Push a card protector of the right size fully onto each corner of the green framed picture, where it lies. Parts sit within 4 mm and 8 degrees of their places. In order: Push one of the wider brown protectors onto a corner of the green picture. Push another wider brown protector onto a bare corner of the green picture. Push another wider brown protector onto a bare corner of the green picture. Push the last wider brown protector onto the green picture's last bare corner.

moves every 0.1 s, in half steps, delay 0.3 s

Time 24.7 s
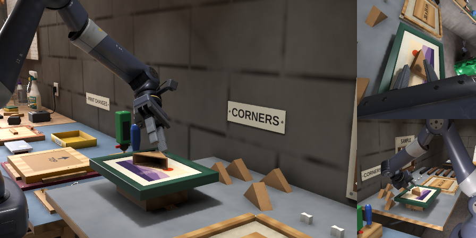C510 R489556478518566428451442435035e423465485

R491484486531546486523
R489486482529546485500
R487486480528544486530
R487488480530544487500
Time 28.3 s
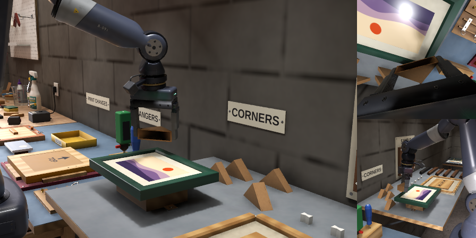C510 R486556499503599512404500527094e414457468

R499556537500490500500
R500550513500496500500
R499530502500498500500
hold
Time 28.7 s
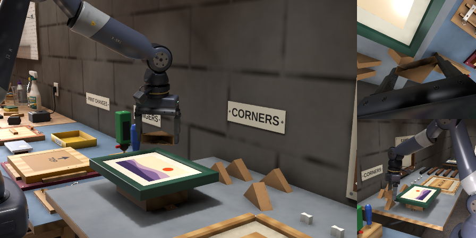C510 R487566514501599512401499517094e422461476

hold
R500498497
hold
hold
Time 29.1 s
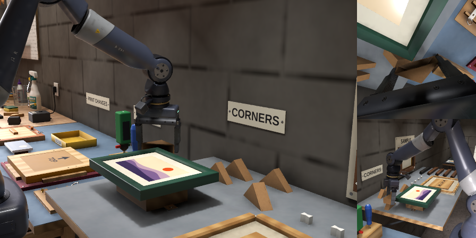C510 R487570514501599512401499516094e424463478

R502502494
R504506488
R501504486
R498500486
R497498488
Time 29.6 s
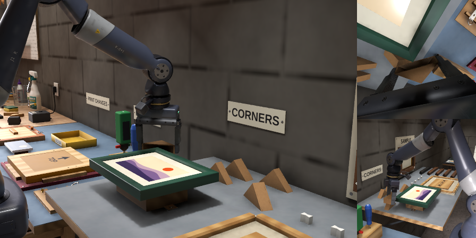C510 R487570513501599512401499516094e425463477

R497498488
R497500488
R497500488
R497500490
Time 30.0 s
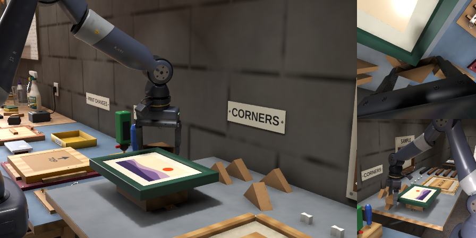C510 R487570511501599512401499516094e424462476

hold
hold
R497500490
R495502481
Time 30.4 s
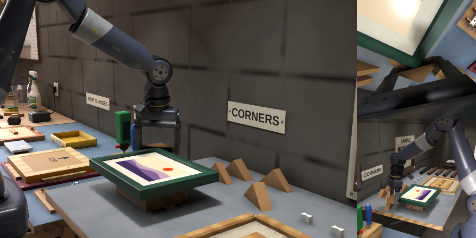C510 R487570509501599512401499516094e424462475

R495502476499502502500
R495502476
R495500476
R495500476
R495502476
